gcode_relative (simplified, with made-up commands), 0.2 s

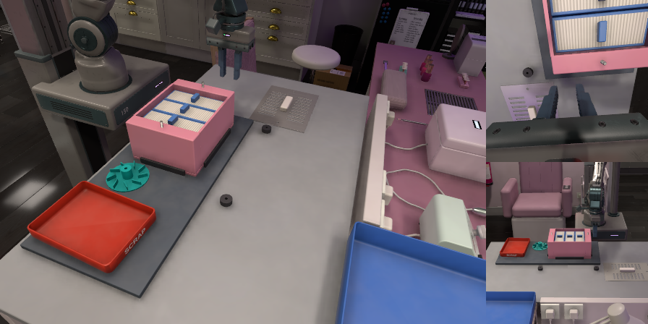R 508 -20 1023, 0 0 -100, -100 0 0, 28. Base. Camera 803 -760 1399, -24 72 -65, 94 35 5

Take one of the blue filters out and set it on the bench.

G91 G1 X-27.0 Y-34.2 Z1.6
